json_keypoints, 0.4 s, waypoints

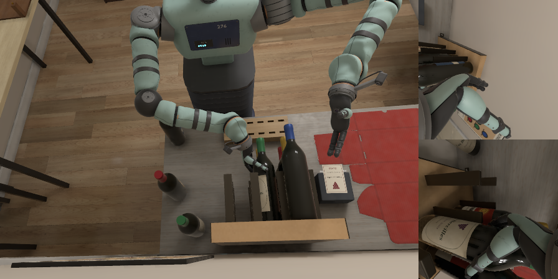R 551 141 227, 75 66 -9, 3 -16 -99, 81, tips 13 -12 103, 18 89 104, 3 89 105. L 560 289 559, 71 -46 53, -60 0 80, 81, tips 12 11 103, 18 -89 104, 3 -89 106. Base. Camera 799 60 1140, -39 -10 -91, 2 99 -12
{"right": {"points": [461.1, 62.2, 237.4, 549.4, 149.4, 276.6, 552.1, 133.3, 177.4], "thumb": [13.1, -11.6, 102.8], "index": [18.3, 88.7, 104.0], "middle": [3.3, 89.4, 105.1]}, "left": {"points": [475.1, 344.3, 495.2, 530.1, 288.9, 599.3, 590.3, 288.5, 518.7], "thumb": [12.3, 10.5, 103.2], "index": [17.7, -89.4, 104.1], "middle": [3.3, -89.4, 105.7]}, "base": [0.0, 0.0, 0.000]}

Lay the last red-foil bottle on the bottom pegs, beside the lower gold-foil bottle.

{"right": {"points": [392.0, -15.1, 256.2, 493.6, 58.4, 290.8, 481.5, 53.3, 191.0], "thumb": [13.1, -10.9, 103.5], "index": [18.3, 88.8, 104.0], "middle": [3.4, 89.7, 105.1]}, "left": {"points": [474.8, 343.4, 495.7, 529.8, 287.9, 599.8, 590.0, 287.6, 519.2], "thumb": [12.5, 10.1, 103.3], "index": [17.2, -88.7, 104.2], "middle": [3.3, -89.6, 105.7]}, "base": [0.0, -0.1, 0.000]}
